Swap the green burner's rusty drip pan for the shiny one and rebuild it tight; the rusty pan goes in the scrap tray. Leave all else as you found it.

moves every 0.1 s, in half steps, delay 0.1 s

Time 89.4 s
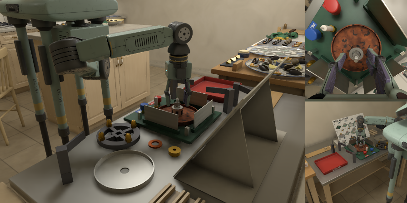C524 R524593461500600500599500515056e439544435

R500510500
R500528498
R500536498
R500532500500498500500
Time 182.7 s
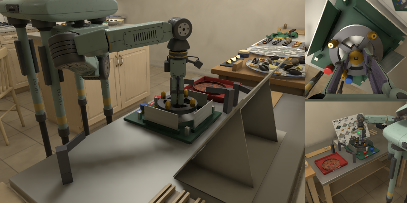C524 R524589461500600500484500401034e438541436

R502500500500610500500e502506498
R502500498500608500500e500500500
R502500498500604500490e498494502
R502500498500588500500e498490504
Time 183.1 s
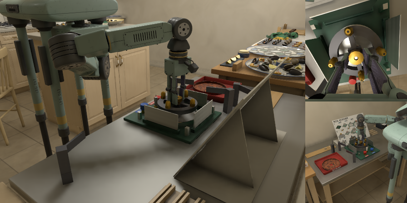C524 R524589461500600500417500444034e438540436

R502500498500570500500e500500500
R502500498500560500500e504510496
R500500498500556500500
R500500498498558500500e500496502
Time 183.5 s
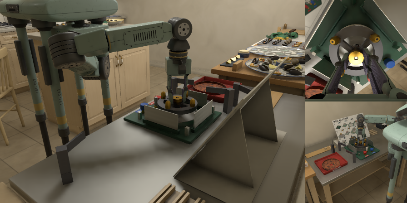C524 R524589461500600500400500496034e438541436

R500500498498558500500e504510496
R500500498500558500500
R500500498500552500500
R500500498500534500500
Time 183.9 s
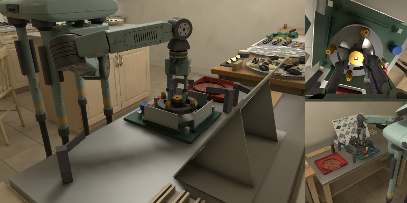C524 R524589461500600500407500536034e438541436

R500500498500514500500
hold
hold
R500500498500504500514
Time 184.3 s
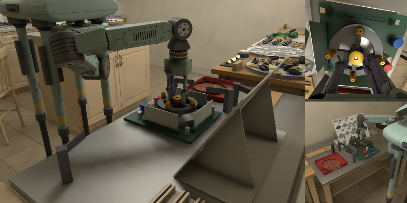C524 R524589461500600500413500549034e437539437

hold
hold
hold
hold
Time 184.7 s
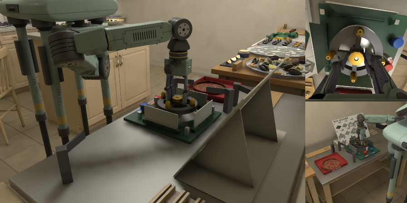C524 R524589461500600500413500550049e437539437

hold
R500486500e504500500
R500462500e504492504
R499452516500492500500
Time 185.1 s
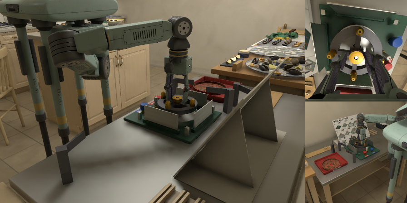C524 R524587461500600500413500550049e437539437

R500460544500480500500
R500474568498468500496
R501488578498462500500
R501498578500462500500
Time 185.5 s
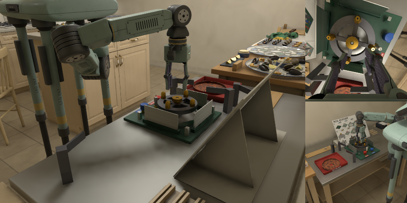C524 R524580469500600500407500538048e440536439

R501502580502462500500
R502502582502460500500
R501502580500460502500
R499502580500462502500e553504509
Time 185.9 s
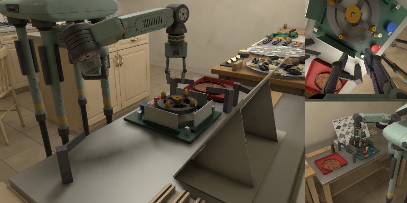C524 R524580489500600499400501506045e448535440

R500502582502462500500
R501502580502462500500
R501502580500460500500e562504516
R501504570500464500500e569524512
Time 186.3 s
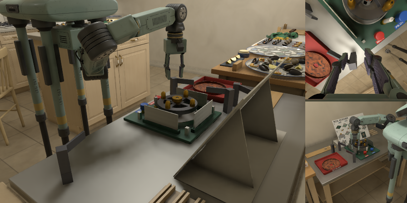C524 R524580506500600499403500477045e460535443

R501508558502472500500e563532508
R501508536502484500500e537520507
R499504516
R498502502500498500500
